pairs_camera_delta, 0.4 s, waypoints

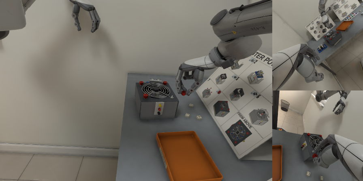R 179 0 629, -11 84 53, -80 -38 46, 5, tips 17 39 134, 27 65 136, 6 55 133, -11 47 60. L -234 -290 799, -6 86 50, -99 -10 5, 49, tips 13 -18 134, 25 -84 135, 6 -84 135, -11 -84 131. Base. Camera 438, 7 -86 -50

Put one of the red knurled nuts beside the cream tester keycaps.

R: position x=+63 y=+60 z=-11 rotation rx=-0.6 ry=+10.2 rz=+5.8 grip=-5 thumb thumb_x=-3 thumb_y=+14 thumb_z=-5 index index_x=-3 index_y=-13 index_z=-5 middle middle_x=+0 middle_y=+1 middle_z=+1 ring ring_x=+0 ring_y=-1 ring_z=+0 | L: position x=+1 y=+0 z=-1 grip=+1 thumb thumb_x=+0 thumb_y=+0 thumb_z=+0 index index_x=+0 index_y=+0 index_z=+0 middle middle_x=+0 middle_y=+0 middle_z=+0 ring ring_x=+0 ring_y=+0 ring_z=+0 | base forward=+0 left=+0 turn_left=+0.0
